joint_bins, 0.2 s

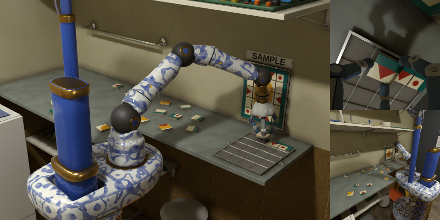R joints -1 50 -46 76 40 61 37, 596 -249 47, 13 -6 -99, 8 -99 7, 51, tips 0 -30 146, 31 17 146, -30 17 146. Torso joints 513. Base. Camera -816 -1154 838, 63 67 -39, 73 -68 1

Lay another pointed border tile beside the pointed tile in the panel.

128 130 130 132 130 122 127 65 128 128 128 128 128 128 128 128 128 128 128 128 128
